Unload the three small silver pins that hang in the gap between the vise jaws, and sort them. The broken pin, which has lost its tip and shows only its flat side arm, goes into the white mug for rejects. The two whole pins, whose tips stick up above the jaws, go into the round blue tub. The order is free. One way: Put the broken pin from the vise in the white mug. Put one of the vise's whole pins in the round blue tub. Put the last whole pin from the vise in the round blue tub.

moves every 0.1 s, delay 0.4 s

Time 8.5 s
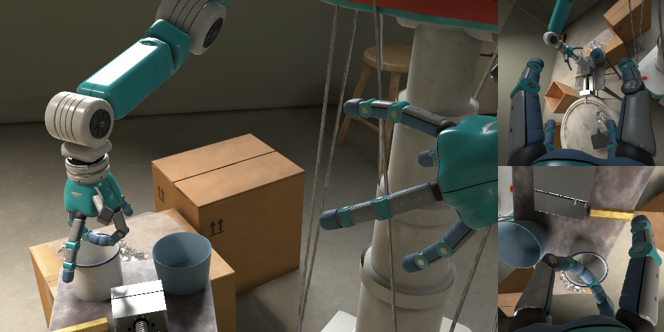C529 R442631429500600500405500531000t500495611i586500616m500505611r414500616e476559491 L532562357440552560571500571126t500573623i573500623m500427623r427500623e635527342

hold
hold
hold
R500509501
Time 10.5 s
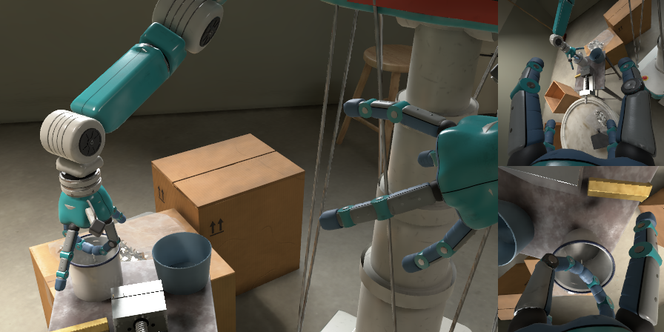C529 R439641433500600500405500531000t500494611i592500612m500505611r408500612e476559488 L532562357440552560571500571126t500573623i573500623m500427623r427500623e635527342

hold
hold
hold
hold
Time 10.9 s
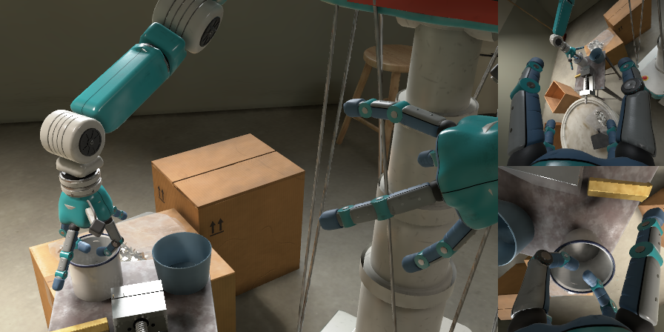C529 R439641433500600500405500531013t500487611i596500609m500513611r404500609e476559488 L532562357440552560571500571126t500573623i573500623m500427623r427500623e635527342

R500487500t500502499i501500499m500497498r499500499
R502476497t500507495i499500500m500488492r501500500
R508474488500498500500t500502499i501500499m500497498r499500499
R516478478500496500500t500507496i500500499m500490493r500500499
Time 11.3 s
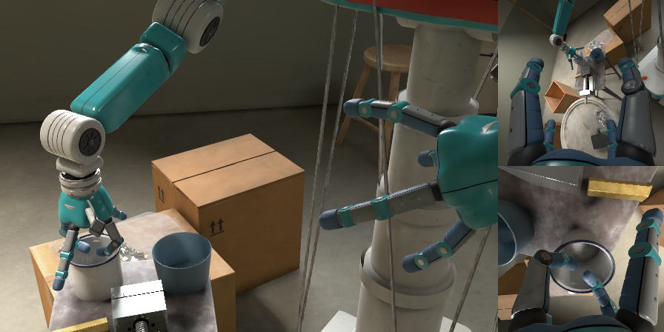C529 R439641433500600500405500531013t500487611i595500610m500513611r405500610e476559488 L532562357440552560571500571126t500573623i573500623m500427623r427500623e635527342

R523487468500494500500t500499503i503500497m500503504r497500497
R525495464500493500500t500501500i502500498m500497500r498500498
R525499465500494500500t500497503i502500498m500505505r498500498
R522499469500495500500
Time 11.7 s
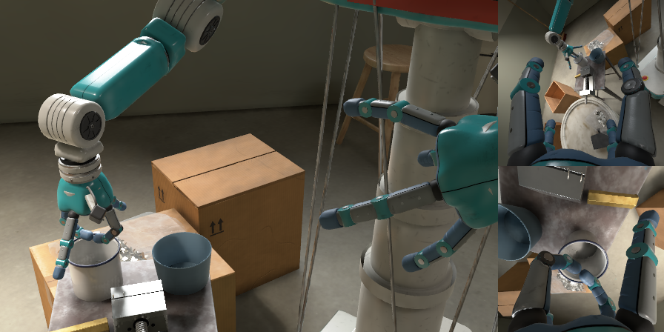C529 R442632428500600500404500528001t500492608i593500611m500506607r407500611e477559490 L532562357440552560571500571126t500573623i573500623m500427623r427500623e635527342

R518499476i502500498r496500496
R513499483499498500500t500500501i502500498
R508499491
R503499497i503500497
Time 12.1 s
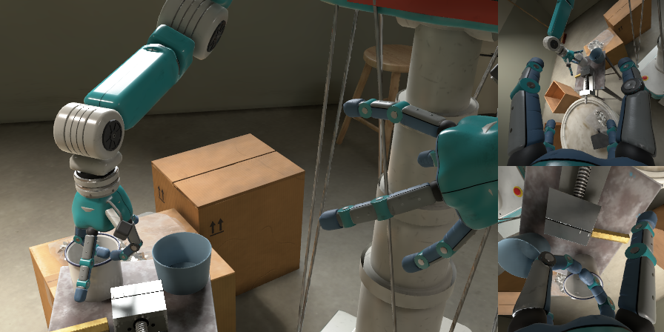C529 R452631415500600500402500520002t500491610i592500613m500507609r408500613e479560481 L532562357440552560571500571126t500573623i573500623m500427623r427500623e635527342

hold
R500499500i504500496
hold
hold
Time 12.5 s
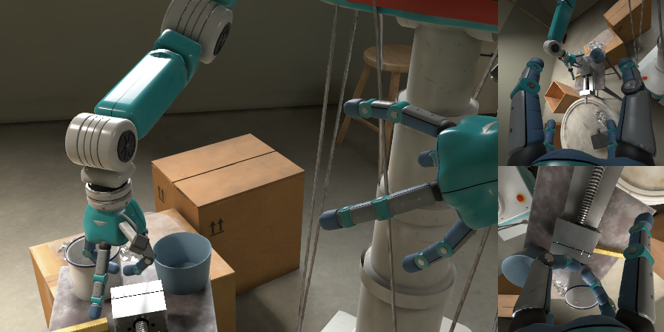C529 R457631409500600500402500518005t500490611i590500614m500509611r408500612e481559475 L532562357440552560571500571126t500573623i573500623m500427623r427500623e635527342

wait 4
R500509501
R500519501
R501521501500499500500
R501517500
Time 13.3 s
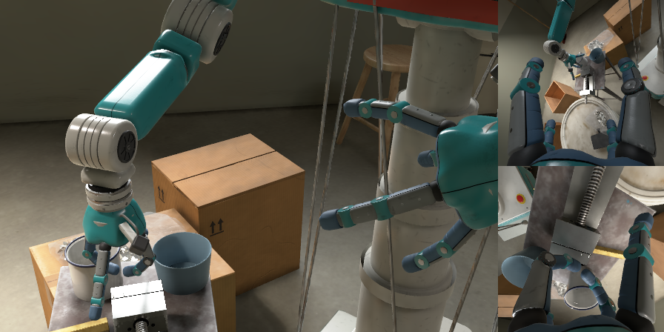C529 R456631409500600500402500518005t500491611i590500614m500509611r408500612e481559475 L532562357440552560571500571126t500573623i573500623m500427623r427500623e635527342

R501512501
R500507501
R500503500
hold
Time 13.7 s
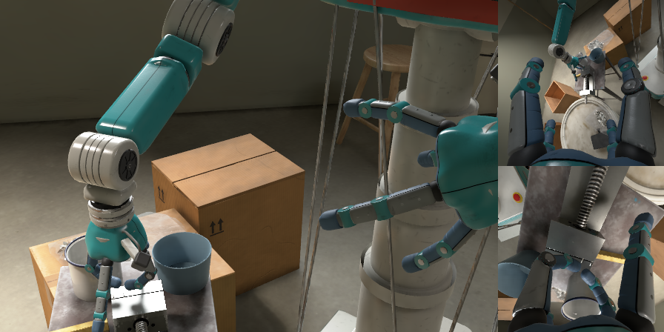C529 R457640409500600500401500517005t500491611i590500614m500509611r408500612e483559471 L532562357440552560571500571126t500573623i573500623m500427623r427500623e635527342

hold
hold
Rt500505500i506500494m500496500
hold
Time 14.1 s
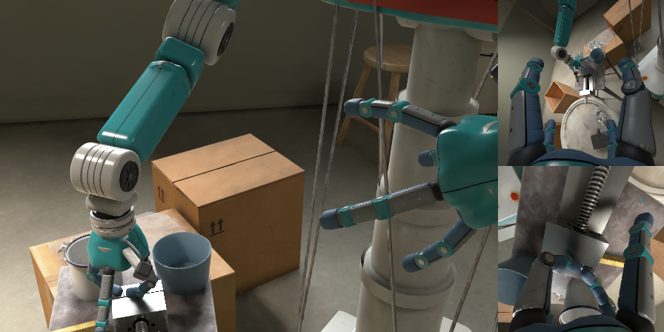C529 R456642409500600500401500517004t500491611i590500614m500509611r408500612e483558470 L532562357440552560571500571126t500573623i573500623m500427623r427500623e635527342

Rt500505500m500495500
Rt500501500m500499500
Rt500502498i503500497m500496497r497500498
Rt500503497i499500500m500495496r501500500
Rt500503498i498500502r503500502
Ri498500502m500495497r505500504
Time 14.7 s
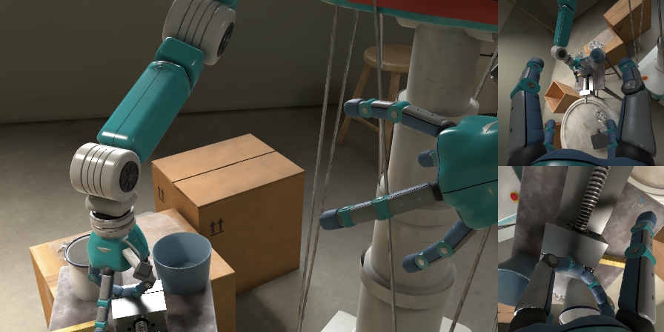C529 R456642408500600500401500517000t500496611i592500612m500506611r408500612e483558470 L532562357440552560571500571126t500573623i573500623m500427623r427500623e635527342

Ri499500501r506500504
Ri498500501
hold
R501497501r505500503
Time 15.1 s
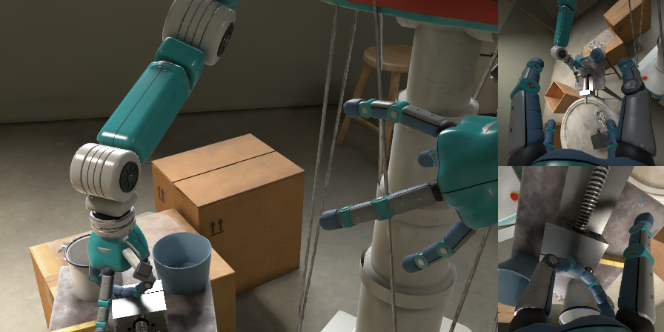C529 R456642409500600500401500517000t500496610i589500615m500505610r409500613e483558470 L532562357440552560571500571126t500573623i573500623m500427623r427500623e635527342

R500493501i497500502r506500503
R499490500i495500503
R500489500
R501486501e495500508
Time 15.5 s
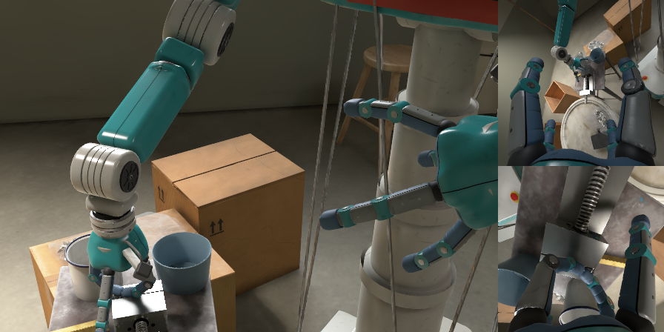C529 R456642409500600500401500517000t500496610i587500616m500505610r415500617e483558470 L532562357440552560571500571126t500573623i573500623m500427623r427500623e635527342

R501481502500499500500
R506481510500497500500i498500501
R513485522500495500500
R520490533500494500500
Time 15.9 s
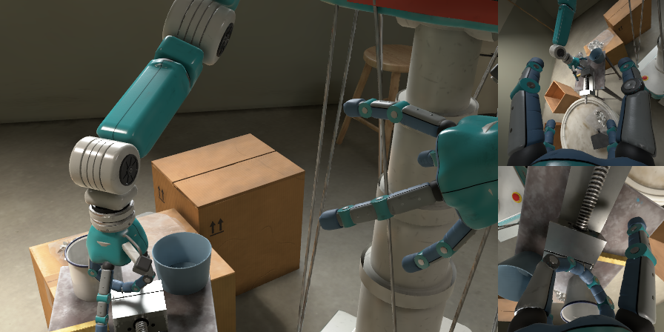C529 R457639409500600500401500517000t500496611i583500618m500505611r421500620e483559472 L532562357440552560571500571126t500573623i573500623m500427623r427500623e635527342

R525495541500493500500
R527498543500492499500
R526500541500492499500
R522502535500493500500
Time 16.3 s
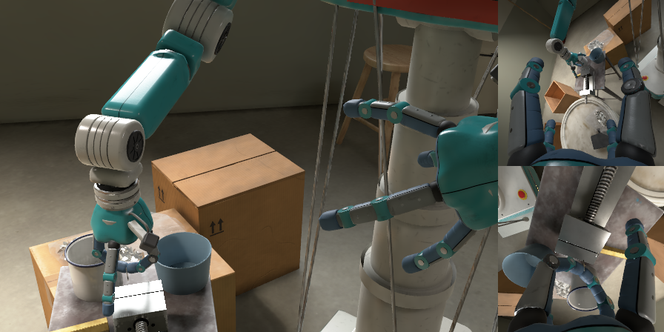C529 R460632415500600500401500512000t500496611i581500619m500505611r421500620e483562485 L532562357440552560571500571126t500573623i573500623m500427623r427500623e635527342

R517506527500495500500
R510507516501497500500
R504505507
R501501502500499500500
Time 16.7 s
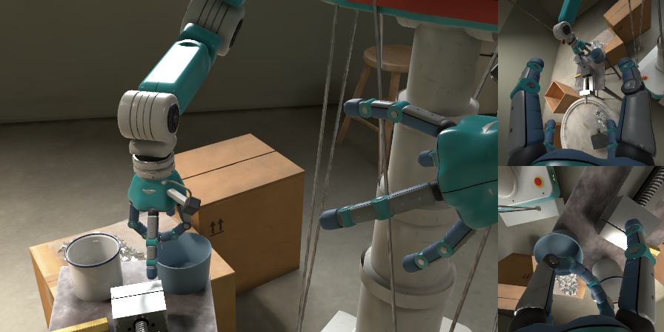C529 R471632433500600500400500501000t500496611i580500620m500505611r421500620e488564504 L532562357440552560571500571126t500573623i573500623m500427623r427500623e635527342

hold
R500499500
hold
hold
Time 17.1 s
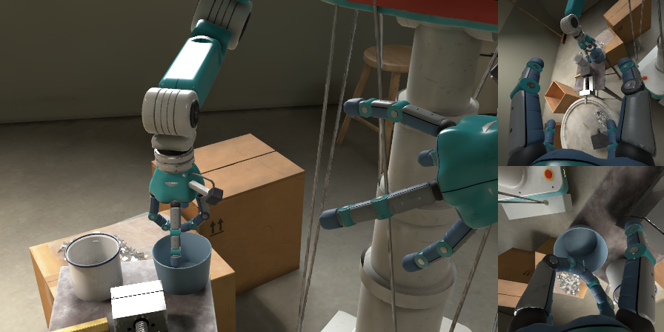C529 R474634439500600500400500497000t500496611i580500620m500505611r421500620e489564508 L532562357440552560571500571126t500573623i573500623m500427623r427500623e635527342

hold
R500512501
R500525501
R500529501
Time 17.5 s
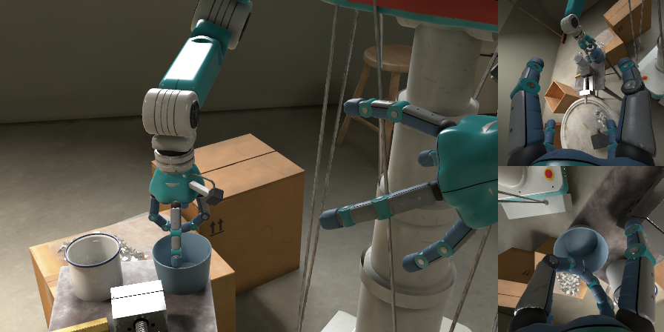C529 R474634439500600500400500496000t500496611i580500620m500505611r421500620e489564508 L532562357440552560571500571126t500573623i573500623m500427623r427500623e635527342

R500524500
R500513500
R501504500
hold
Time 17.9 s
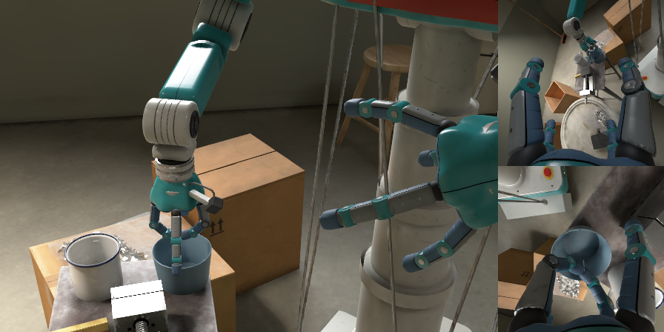C529 R474641439500600500400500496000t500496611i580500620m500505611r421500620e491565505 L532562357440552560571500571126t500573623i573500623m500427623r427500623e635527342

hold
R500498501t500502499i499500500m500496497
Rt500501500m500499499
Rt500499500i501500500m500501500
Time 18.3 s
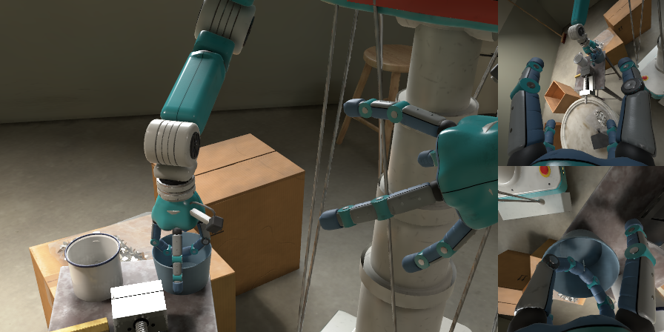C529 R474647439500600500400500496000t500496611i580500620m500505611r421500620e491566504 L532562357440552560571500571126t500573623i573500623m500427623r427500623e635527342

Rt500497500i501500500m500502500
Rt500496500m500504500
Rt500492500i505500497m500507500r494500497
Ri510500494r490500494
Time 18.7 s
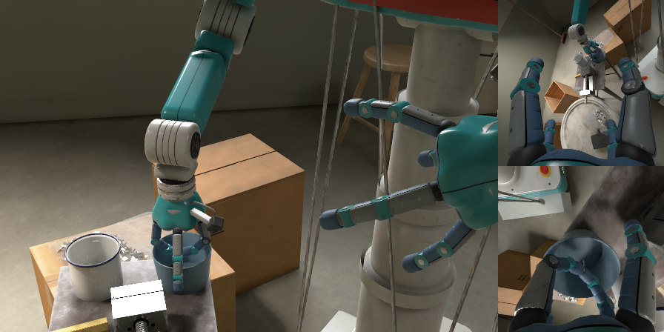C529 R474647439500600500400500496000t500496611i579500620m500505611r421500620e491566504 L532562357440552560571500571126t500573623i573500623m500427623r427500623e635527342

Ri510500493r489500493
Ri508500494r491500493
Ri507500494r493500495
Rr494500496
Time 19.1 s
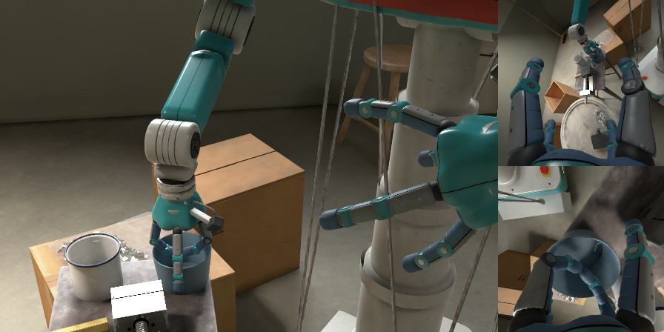C529 R474647439500600500400500496004t500491611i581500619m500509611r420500619e491566504 L532562357440552560571500571126t500573623i573500623m500427623r427500623e635527342

Ri504500497r496500497
hold
R500497500t500504500m500496500r499500499
R500487500t500502499m500496498r499500500e495498505
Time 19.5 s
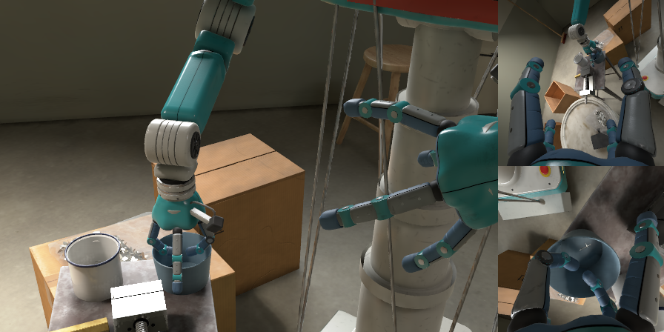C529 R474647439500600500400500496012t500487611i593500611m500513611r407500611e491566504 L532562357440552560571500571126t500573623i573500623m500427623r427500623e635527342

R500476499t500508494i498500502m500487491r503500503
R497467494500502500500t500502499i499500500m500497498r501500500
R491465488500504500500t500506496i498500502m500491494r502500502
R483474476500506500500t500499502i501500499m500501502r498500498
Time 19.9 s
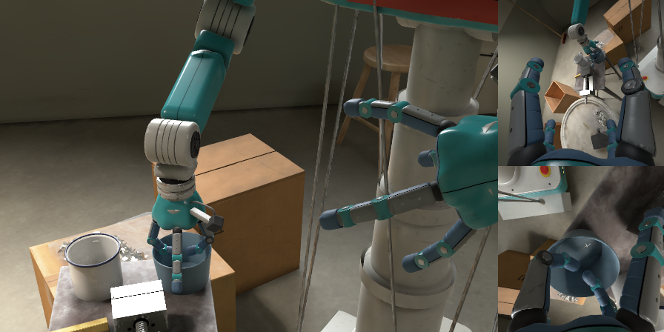C529 R474646439500600500400500496009t500489611i596500608m500511611r404500609e491566504 L532562357440552560571500571126t500573623i573500623m500427623r427500623e635527342

R475487465500507500500t500504498i499500500m500494497r500500499
R473495460500508500500t500497503i502500498m500503504r497500498
R473498461500508500500t500498503i503500497m500505504r497500497
R475499464500507500500i502500498r498500498
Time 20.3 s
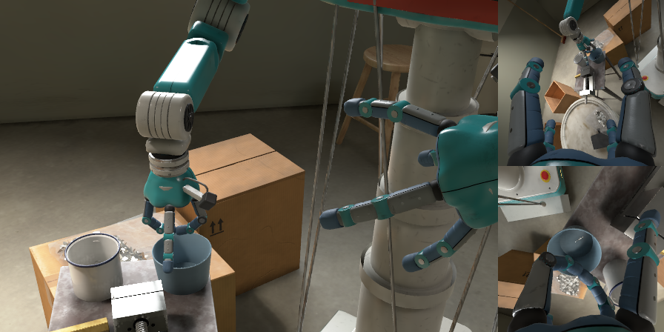C529 R472633435500600500400500500000t500494607i593500611m500504606r407500611e488564506 L532562357440552560571500571126t500573623i573500623m500427623r427500623e635527342

R478499468500506500500i502500498r497500497
R482499475500504500500
R487499482499503501500i502500498r495500495
R493499491
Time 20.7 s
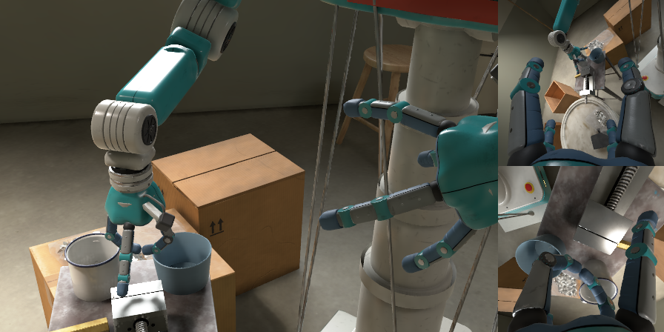C529 R459631416500600500401500513003t500491611i592500612m500508610r407500612e482562483 L532562357440552560571500571126t500573623i573500623m500427623r427500623e635527342

R498499497500500500500r497500497
Ri504500497r497500497
hold
hold
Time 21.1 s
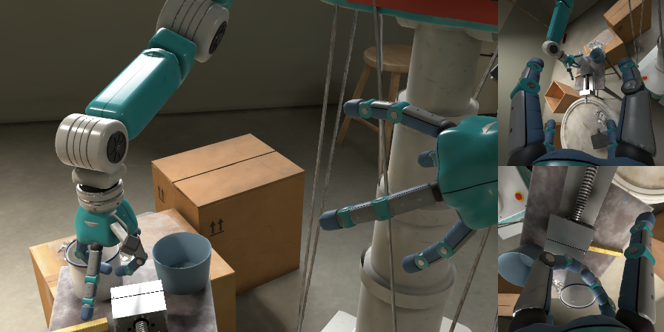C529 R453631408500600500402500517004t500491611i590500614m500509611r407500611e480558473 L532562357440552560571500571126t500573623i573500623m500427623r427500623e635527342

Ri503500497
Ri503500497
Ri503500497
hold
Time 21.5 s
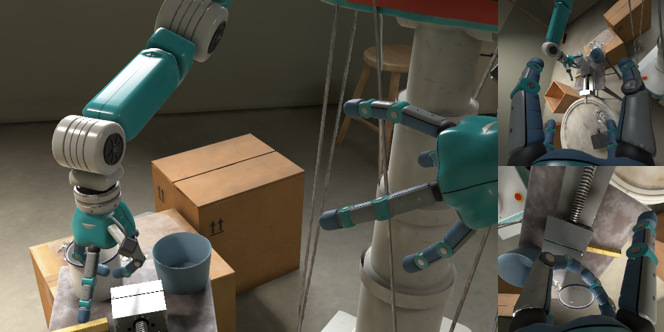C529 R453631408500600500401500517004t500491611i593500612m500509611r408500612e480558472 L532562357440552560571500571126t500573623i573500623m500427623r427500623e635527342

hold
R500509501
R500519501
R500521501
R500517501
R501511500
R501507500
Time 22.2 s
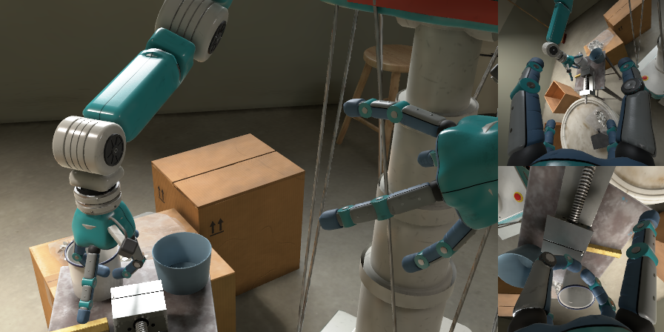C529 R453634408500600500401500517004t500491611i593500611m500509611r408500612e480558471 L532562357440552560571500571126t500573623i573500623m500427623r427500623e635527342

R500503501
hold
hold
Rt500504500m500496500
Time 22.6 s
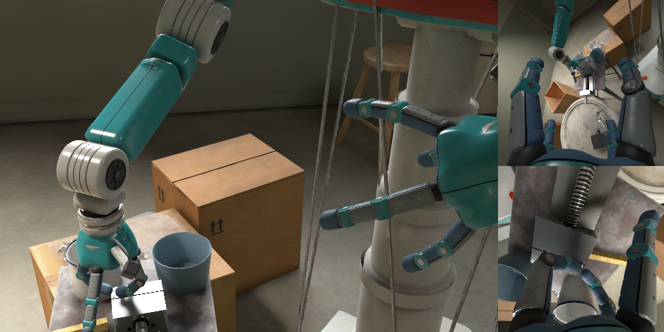C529 R453641408500600500401500517004t500491611i593500611m500509611r408500612e481557467 L532562357440552560571500571126t500573623i573500623m500427623r427500623e635527342

hold
Rt500504500m500496500
Rt500501500m500499500
Rt500502498i501500499m500496497r497500498
Rt500503497i498500501m500494496r501500500
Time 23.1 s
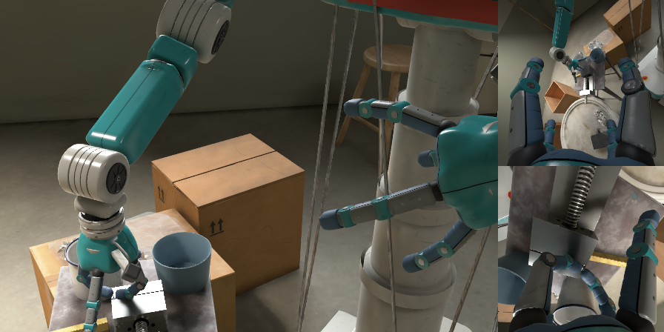C529 R453642408500600500401500517002t500493611i593500611m500508611r408500612e481557467 L532562357440552560571500571126t500573623i573500623m500427623r427500623e635527342

Rt500503498i497500503r503500502
Ri497500503m500495497r505500504
R501499500i498500502r505500504
Rr506500504
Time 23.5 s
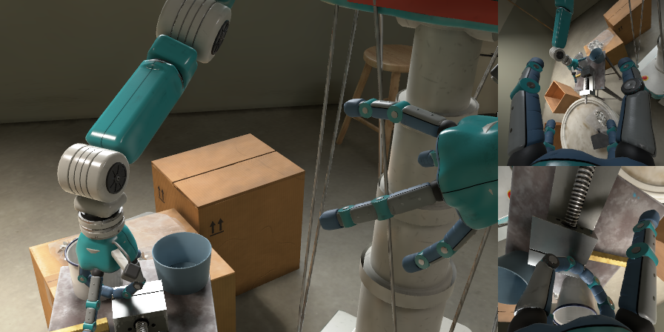C529 R453642408500600500401500517000t500496610i593500612m500506610r407500611e481557467 L532562357440552560571500571126t500573623i573500623m500427623r427500623e635527342

Ri498500501r504500503
R500497500r503500502
R500493500i498500501r502500501
R500490500i496500502r501500500
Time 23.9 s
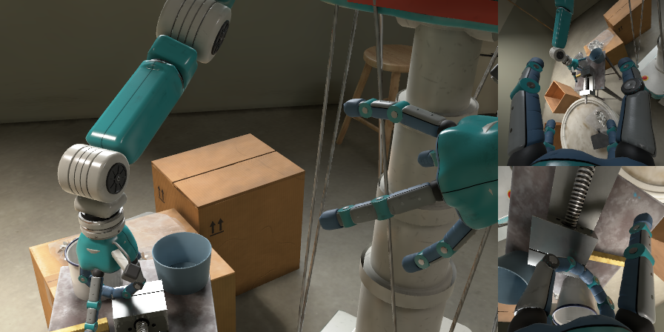C529 R453642408500600500401500517000t500496610i588500615m500505610r412500615e481557467 L532562357440552560571500571126t500573623i573500623m500427623r427500623e635527342

R500488500i496500503r501500500
R501485501500499500500i496500502r503500501
R502480503500498500500r504500502
R508480511500497500500i499500500e498506524
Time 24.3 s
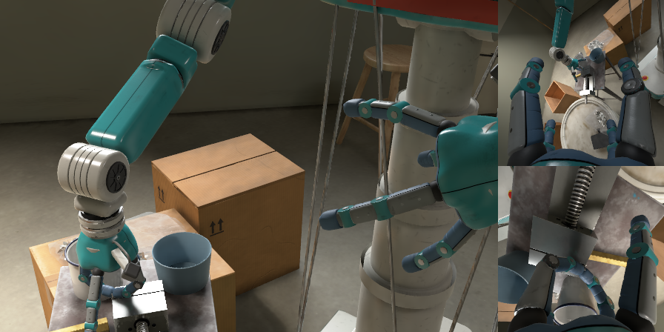C529 R453641408500600500401500517000t500496610i586500617m500505610r416500618e481557468 L532562357440552560571500571126t500573623i573500623m500427623r427500623e635527342

R517486524500495500500i498500501e502510537
R525492535500494500500
R529496542500493500500
R530498543500492500500
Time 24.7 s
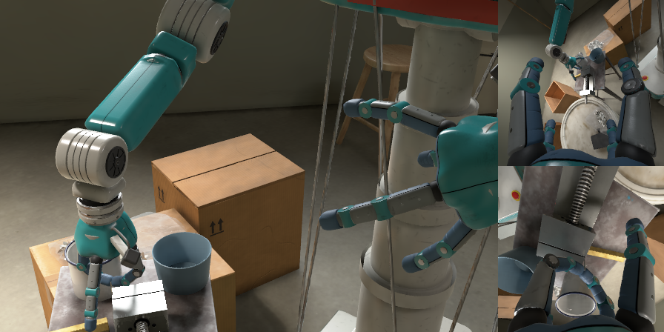C529 R454634409500600500401500515000t500496610i581500619m500505610r419500619e480559475 L532562357440552560571500571126t500573623i573500623m500427623r427500623e635527342

R530500541500492500500
R526502536500493500500
R519506527500495500500
R511507516500497500500
